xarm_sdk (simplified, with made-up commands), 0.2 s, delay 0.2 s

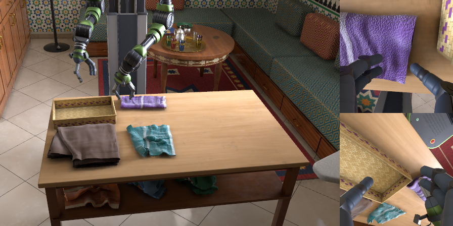R 348 -260 167, 12 21 -97, -76 64 4, 78, tips 0 -48 145, 12 47 146, -12 47 147. L 366 -59 42, 2 10 -99, -13 -99 -10, 45, tips 0 32 145, 12 -30 146, -12 -30 146. Base. Camera 2165 -214 1036, -83 19 -52, 20 98 5
right.set_servo_cartesian([347.9, -259.7, 167.4, 177.6, 13.8, -130.8])
right.set_gripper_position(523)
right.move_thumb(0.0, -47.8, 145.3)
right.move_index(11.5, 46.8, 146.4)
right.move_middle(-11.5, 46.9, 146.5)
left.set_servo_cartesian([366.1, -59.2, 41.6, -174.1, -0.1, -7.4])
left.set_gripper_position(302)
left.move_thumb(0.0, 31.7, 145.3)
left.move_index(11.5, -30.3, 146.4)
left.move_middle(-11.5, -30.3, 146.2)
base.move(0.0, 0.0, 0.0)

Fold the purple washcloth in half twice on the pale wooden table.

right.set_gripper_position(525)
right.move_thumb(0.0, -48.0, 145.2)
left.set_servo_cartesian([365.5, -59.8, 22.6, -174.1, -0.2, -7.4])
left.set_gripper_position(306)
left.move_thumb(0.0, 31.8, 145.3)
left.move_index(11.5, -29.9, 146.3)
left.move_middle(-11.5, -29.8, 146.2)
base.move(0.0, 0.1, 0.0)
